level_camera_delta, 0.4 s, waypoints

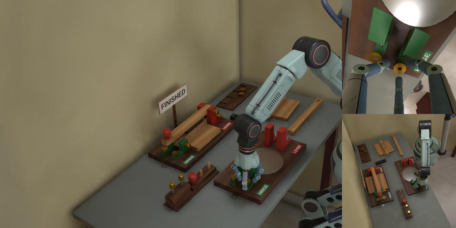R 186 1088 1238, -1 100 1, 70 1 -71, 46, tips 0 -31 146, 27 16 147, -27 15 147. Base. Camera 1150, -5 52 85, 100 9 0

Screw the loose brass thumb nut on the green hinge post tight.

R506498478499500499501t500500500i500500500m499501500 B500500500
